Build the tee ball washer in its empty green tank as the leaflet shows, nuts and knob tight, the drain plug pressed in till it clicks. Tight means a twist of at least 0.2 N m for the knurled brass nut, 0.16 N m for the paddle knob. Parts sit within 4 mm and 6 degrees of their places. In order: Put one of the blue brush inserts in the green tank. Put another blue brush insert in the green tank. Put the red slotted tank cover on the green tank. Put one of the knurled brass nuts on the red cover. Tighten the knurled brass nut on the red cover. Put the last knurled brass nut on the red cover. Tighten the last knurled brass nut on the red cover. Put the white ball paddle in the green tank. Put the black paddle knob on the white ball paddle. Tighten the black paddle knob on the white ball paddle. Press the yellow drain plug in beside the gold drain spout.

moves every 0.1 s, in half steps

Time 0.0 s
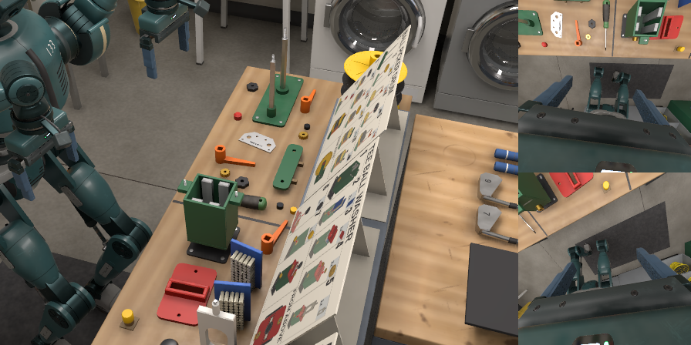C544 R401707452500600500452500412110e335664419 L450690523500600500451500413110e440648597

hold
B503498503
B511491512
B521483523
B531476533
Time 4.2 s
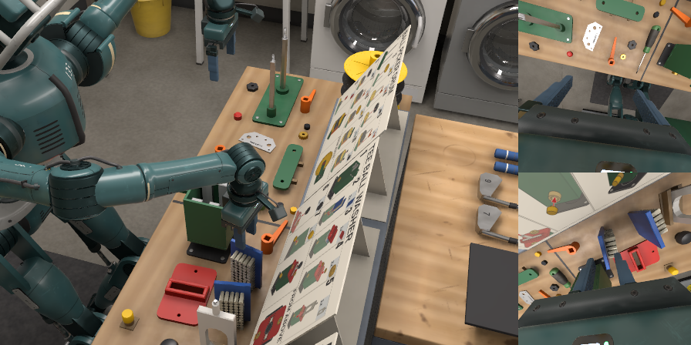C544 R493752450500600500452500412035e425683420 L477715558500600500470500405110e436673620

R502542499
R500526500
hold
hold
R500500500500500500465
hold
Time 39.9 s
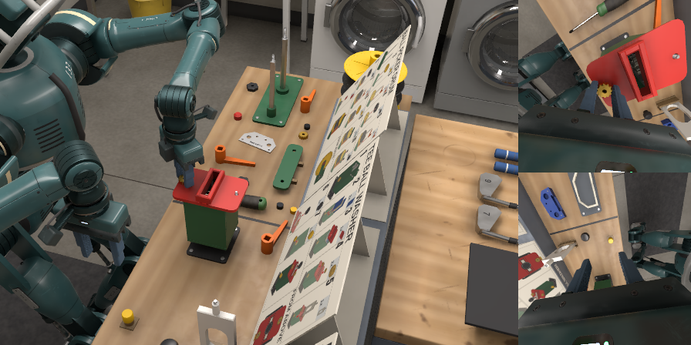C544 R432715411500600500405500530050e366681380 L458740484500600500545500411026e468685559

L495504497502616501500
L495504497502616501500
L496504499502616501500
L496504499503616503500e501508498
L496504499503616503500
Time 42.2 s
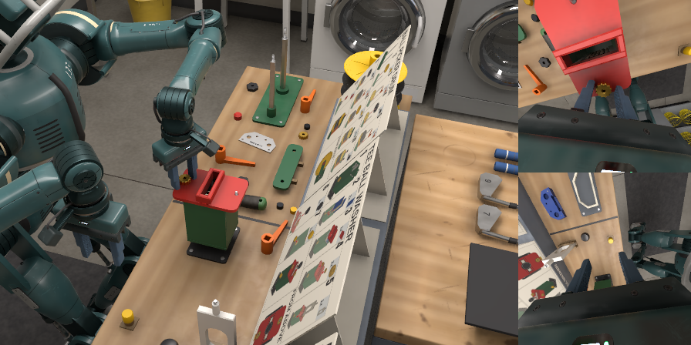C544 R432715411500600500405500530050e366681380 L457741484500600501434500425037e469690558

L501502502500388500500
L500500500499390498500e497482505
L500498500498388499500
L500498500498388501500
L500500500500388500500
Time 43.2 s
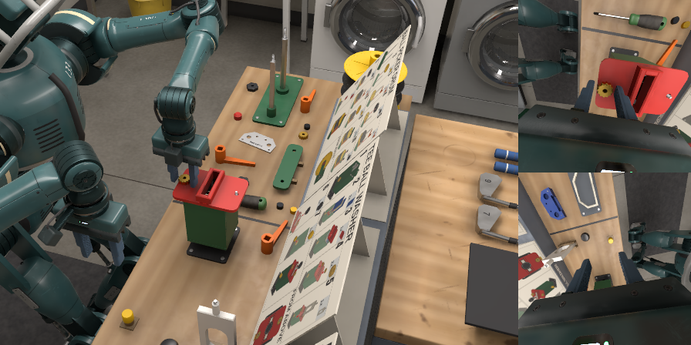C544 R432715411500600500405500530050e366681380 L458741484499600500596501473037e467683559

L502498499498388499500e492474502
L500498500499390498500
L499500498500390500500
L500500500500390500500
L502500499500388500500
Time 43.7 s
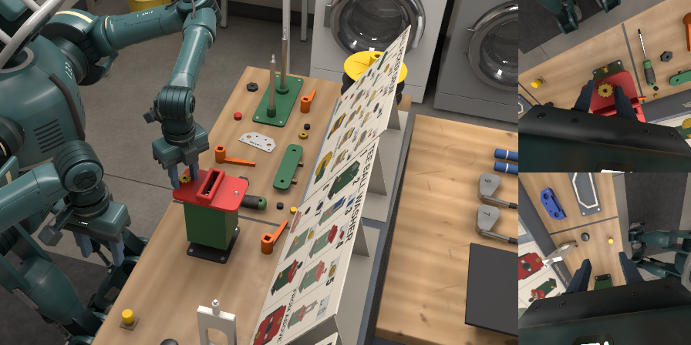C544 R432716411500600500405500530050e366681380 L458741483500600500581500559037e466678558

L500498500500388500500
L500500500499388498500
L502500499499388498500e489470497
L500500500498390501500
L500498500498390501500
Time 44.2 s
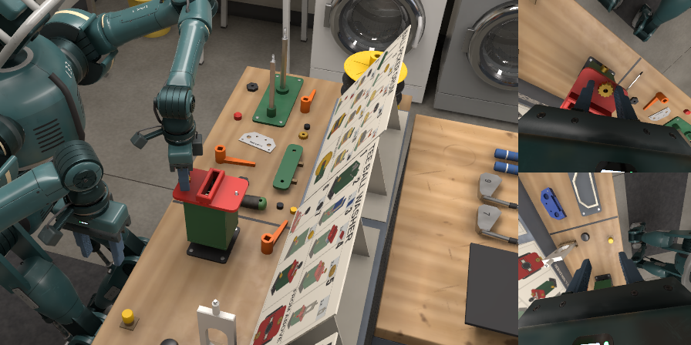C544 R432715411500600500405500530050e366681380 L458741483500600500492500600037e463671558

L500500500500388500500
L500500500500388500500
L500498500500406500500
L500498500500448500500
L502500499500484500500
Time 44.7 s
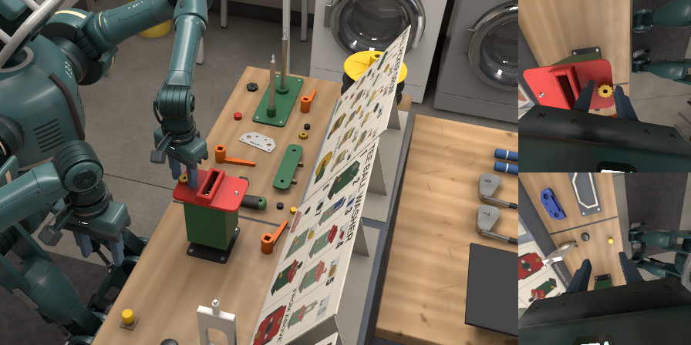C544 R432715411500600500405500530050e366681380 L458741483500600500421500561037e461666556

hold
L500500500500500500463
hold
hold
hold
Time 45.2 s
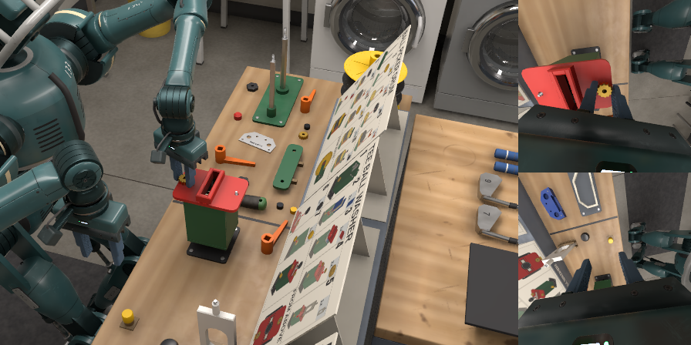C544 R432715411500600500405500530050e366681380 L457741484500600500420500560026e461666556

L504500499499518498500
L504500499499560498500
L504500499500598500500
L504500499500614500500e510522506
L503500497500616500500
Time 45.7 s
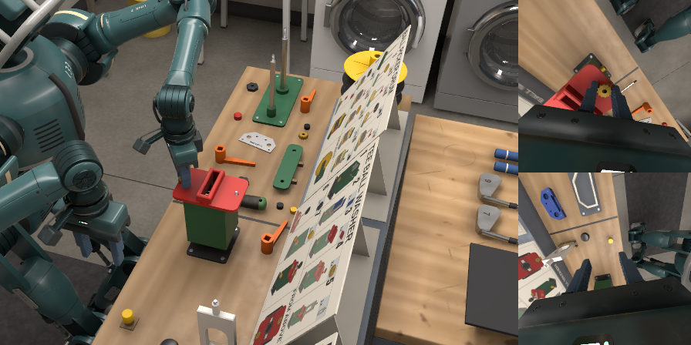C544 R432716411500600500405500530050e366681380 L457741484500600500477500597025e462670557

L503500497500616500500
L503502497500616500500
L503502497500616500500
L503502497500616500500
L503502497500616500500
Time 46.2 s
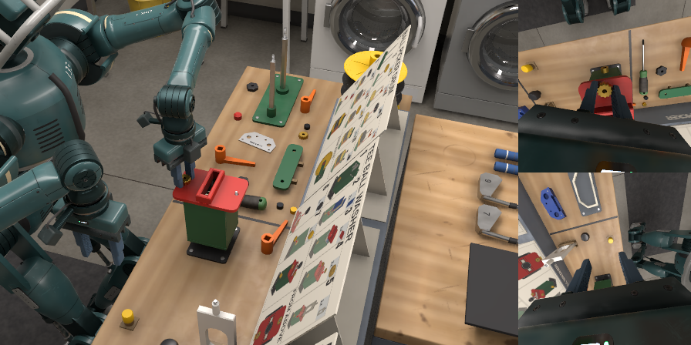C544 R432715411500600500405500530050e366681380 L458741484500600500573500569025e465677559

L503502497500616500500e506518500
L501502496500616500500
L501502496500616500500
L501502496500616500500
L501502496500616500500
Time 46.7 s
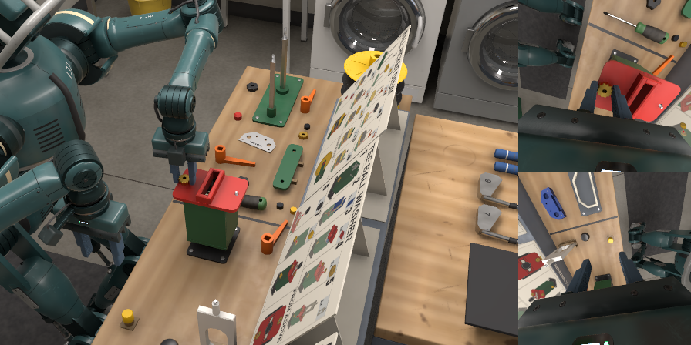C544 R432715411500600500405500530050e366681380 L458741484500600500596500473025e467682559

L501502496501616502500
L499502496501616502500
L499502496501618502500e503514497
L499502496501618502500
L499502496501616502500
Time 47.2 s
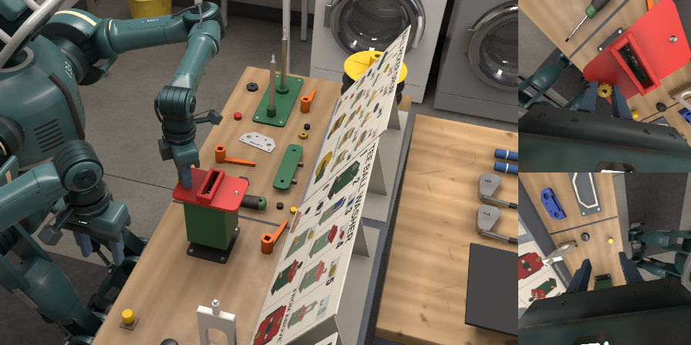C544 R432715411500600500405500530050e366681380 L458741484500600500525500403025e468686559

L499502498501616502500
L499502498501616502500
L499502498502616501500
L499502498502618501500e501508496
L499502498502616501500
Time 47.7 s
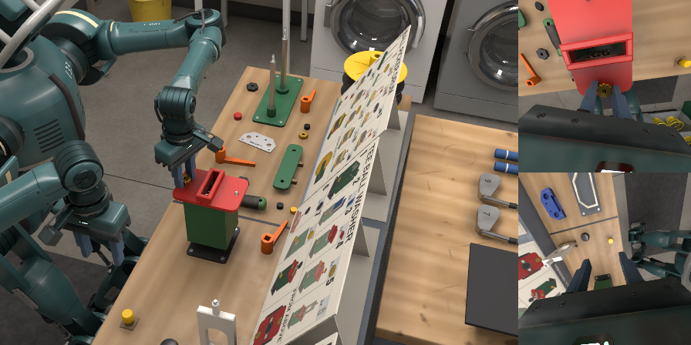C544 R432716411500600500405500530050e366681380 L458741484500600500429500430025e469690558

L499502498502616501500
L499502498500598500500
L500502500500556500500
hold
hold
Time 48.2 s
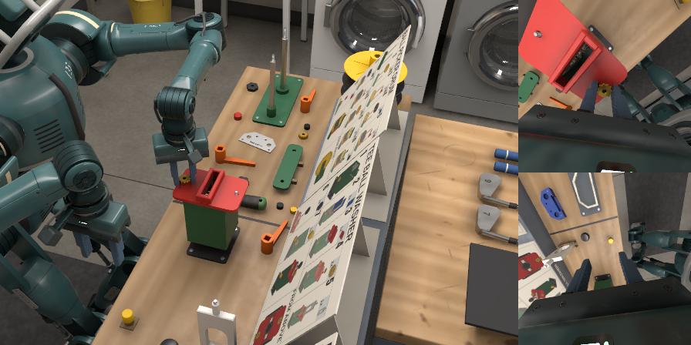C544 R432715411500600500405500530050e366681380 L458741484500600500402500479025e469692558

L500502500500500500512
hold
hold
hold
L500500500500496500500
L500500500500462500500
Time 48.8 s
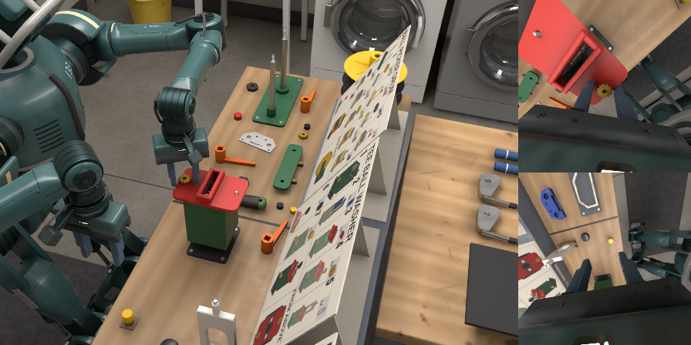C544 R432715411500600500405500530050e366681380 L458741484500600501403500478037e469692558

L500500500500418500500
L500500500499392498500e498486501
L499500498499386498500
L500500500500386500500
L500500500500386500500
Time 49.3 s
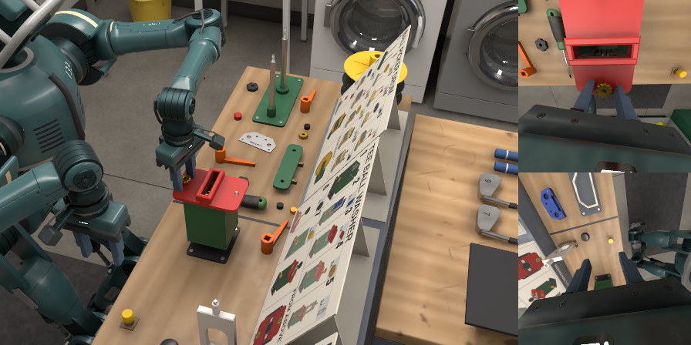C544 R432715411500600500405500530050e366681380 L458741484500600501456501410037e469690558

L502500499499384498500e497482503
L499500498498384499500
L498500501498386501500
L500500500498386501500
L502500499500386500500
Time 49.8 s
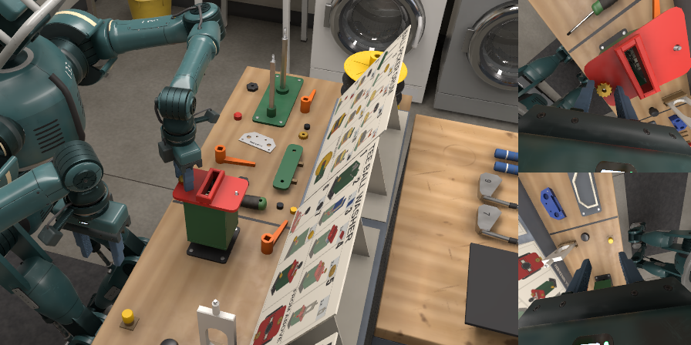C544 R432715411500600500405500530050e366681380 L458741483499600500556500417037e468686559

L500500500500384500500e496480499
L500498500499386498500
L500498500499386498500
L500500500500386500500
L500500500500386500500e494478500
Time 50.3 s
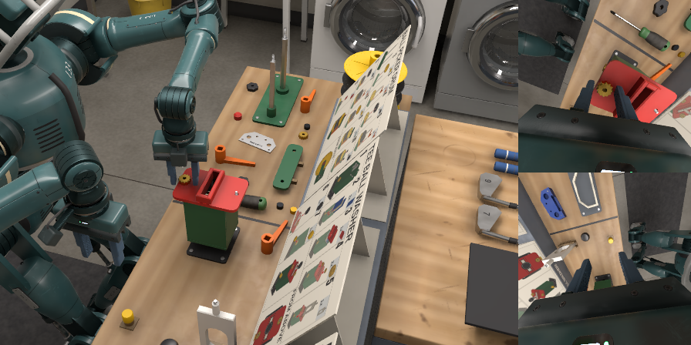C544 R432716411500600500405500530050e366681380 L458741484500600500600500506037e467682559

L500500500499386498500
L500500500499384498500
L500500500498386501500
L502500499498386501500e489474499
L500500500500386500500
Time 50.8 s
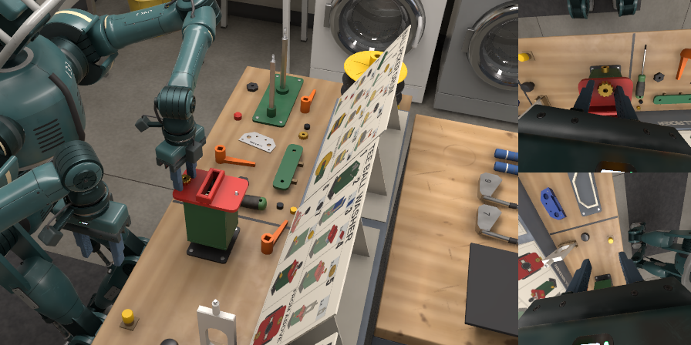C544 R432716411500600500405500530050e366681380 L458741483500600499546501589037e465676558

L500498500499384498500
L500498500499386498500
L501500502500386500500
L500500500500386500500
L500500500500388500500
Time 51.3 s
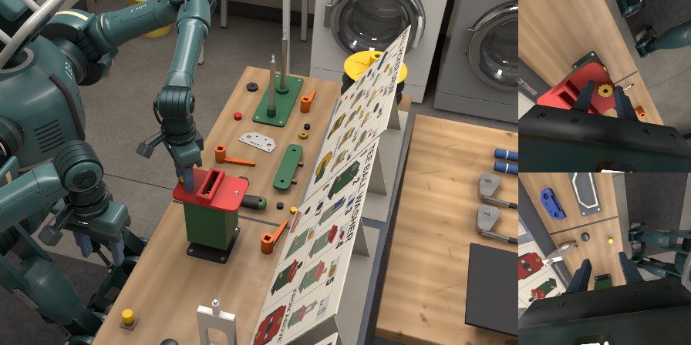C544 R432715411500600500405500530050e366681380 L458741484501600500446500584037e462669557

L500500500500422500500
L500498500498466501500
hold
L500500500500500500463
hold
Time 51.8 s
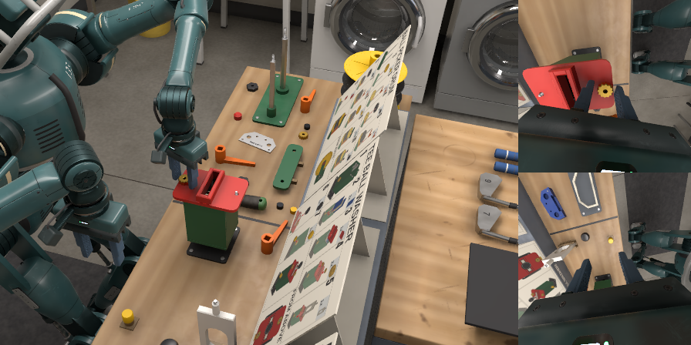C544 R432715411500600500405500530050e366681380 L458741484500600500420500561037e461667557

hold
hold
L504500499500504500500
L504500499500538500500
L504500499500582500500
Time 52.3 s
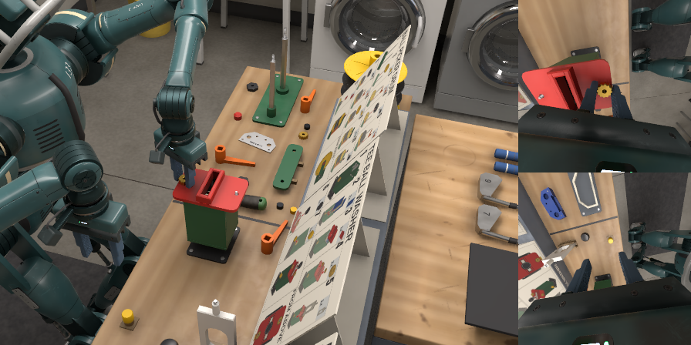C544 R432715411500600500405500530050e366681380 L457741484500600501423500563025e461668557

L504500499500608500500
L504502499500614500500e512522505
L503502497500616500500
L503502497500616500500
L503502497500616500500
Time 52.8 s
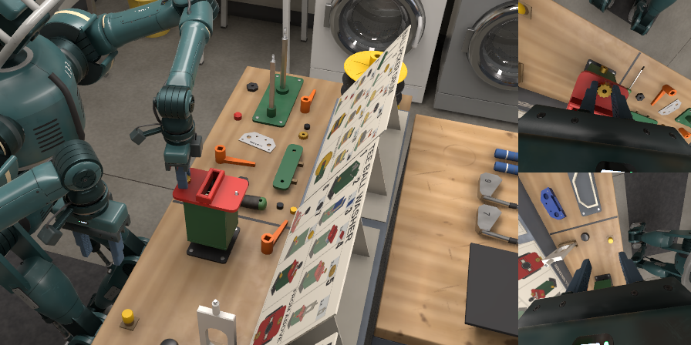C544 R432715411500600500405500530050e366681380 L457741484500600500518500598025e464674558

L503502497500616500500
L503502497500616500500
L503502497500618500500
L503502495500618500500
L501502496500616500500e504514499
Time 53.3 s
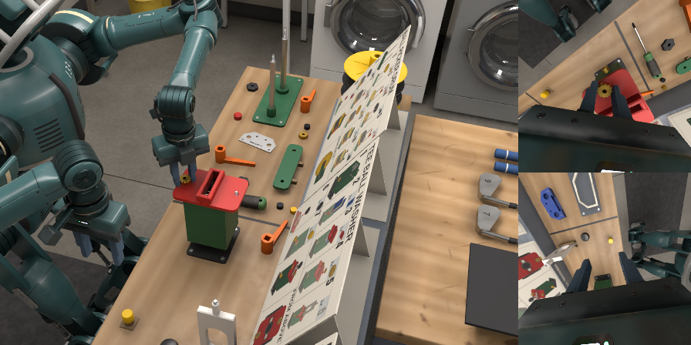C544 R432715411500600500405500530050e366681380 L458741484500600499590500543025e467681559

L501502496500616500500
L501502496500616500500
L501502496501616502500
L501502496501616502500
L499502496501618502500
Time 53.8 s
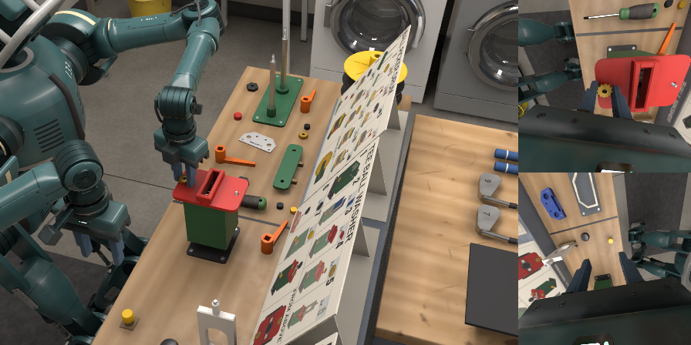C544 R432715411500600500405500530050e366681380 L458741484500600500577500436025e468685559

L499502496501616502500
L499502496501616502500e503514495
L499502496501616502500
L499502498501618502500
L499504498502616501500
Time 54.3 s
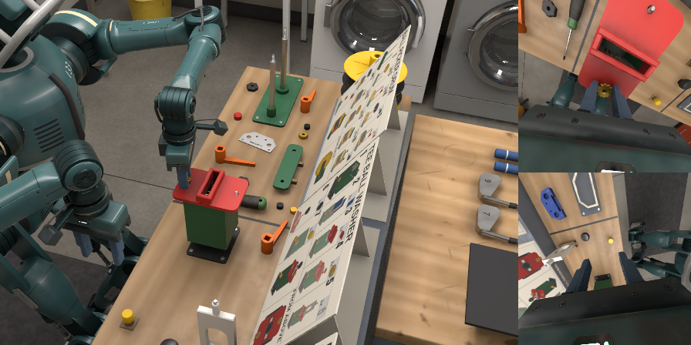C544 R432715411500600500405500530050e366681380 L458741484500600500495500400025e469689558

L499504498502618501500
L499504498502618501500
L499504498502616501500e501508496
L499504498502612501500
L499504498500580500500
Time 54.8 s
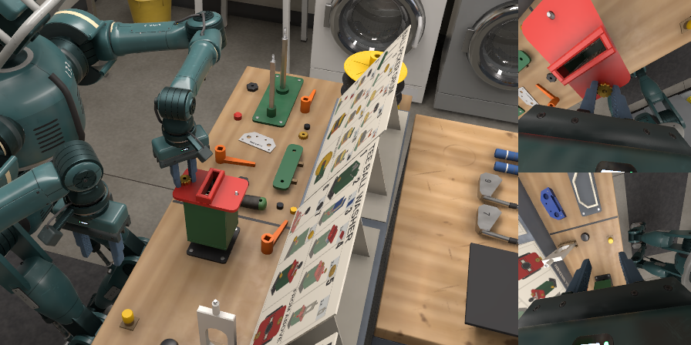C544 R432715411500600500405500530050e366681380 L458741484500600501407500463025e469692558

L500504500500536500500
hold
hold
L500504500500500500512
hold
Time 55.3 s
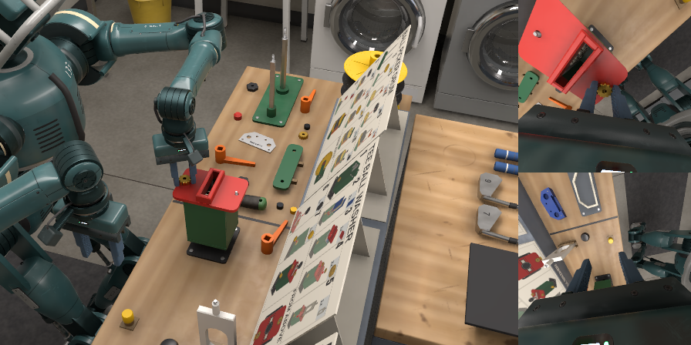C544 R432715411500600500405500530050e366681380 L458741484500600501402500478026e469692558

hold
hold
L498502499500498500500
L498502499500464500500
L498502499500418500500
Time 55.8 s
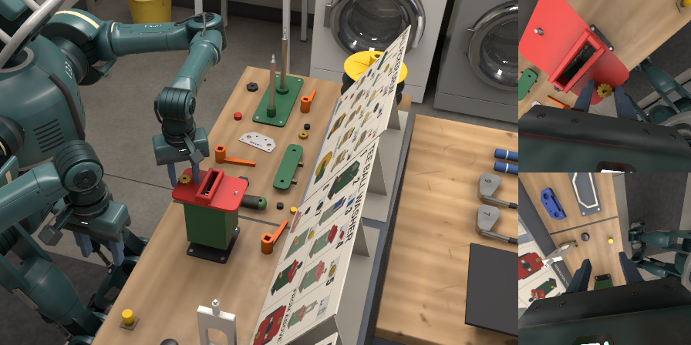C544 R432715411500600500405500530050e366681380 L458741484500600500405500469037e469692558

L502502499499392498500
L502502499499386498500e498486499
L502502499500384500500
L502502499500384500500
L502502499499386498500
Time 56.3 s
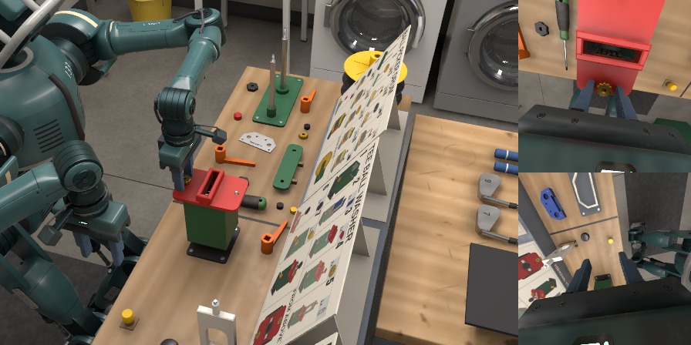C544 R432715411500600500405500530050e366681380 L457741484499600500476500403037e469690558

L502502499499386498500e497482503
L502502499500384500500
L502502499500384500500
L502502501500386500500
L501502502500384500500
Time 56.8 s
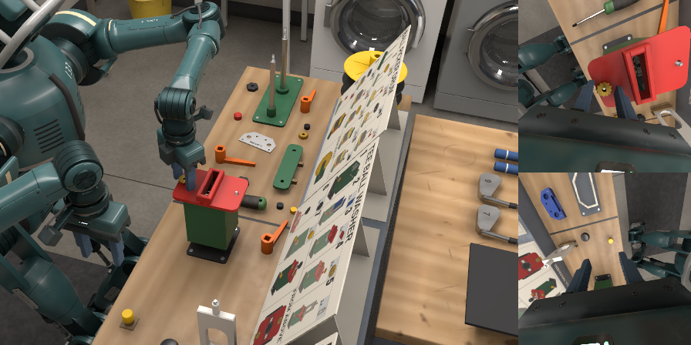C544 R432715411500600500405500530050e366681380 L458741483499600500572500430037e468686558

L502502501499384498500e494476502
L502502499499384498500
L500500500500386500500
L498500501500386500500
L502500499500386500500
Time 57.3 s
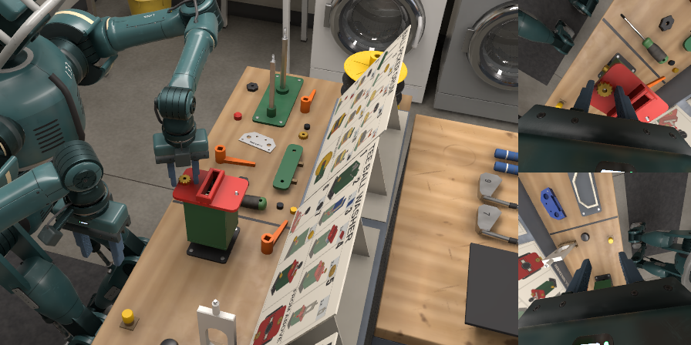C544 R432715411500600500405500530050e366681380 L458741484500600499596500527037e467681559

L500500500500386500500
L500500500499384498500
L500500500499386498500e491474498
L500500500498384499500
L500500500498386501500
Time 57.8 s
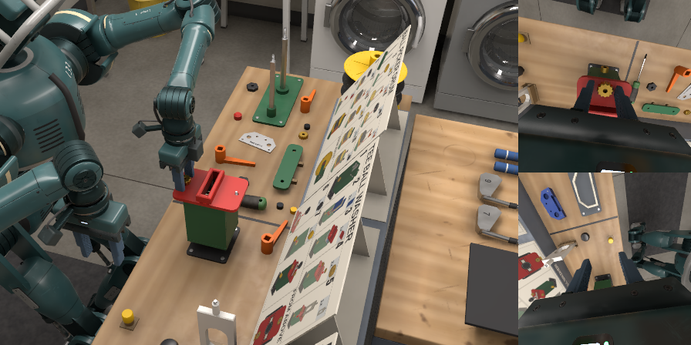C544 R432715411500600500405500530050e366681380 L458741484501600499526500597037e465675558

L500500500500386500500
L500500500500386500500e487472491
L500500500500384500500
L500500500500388500500
L500500500500422500500
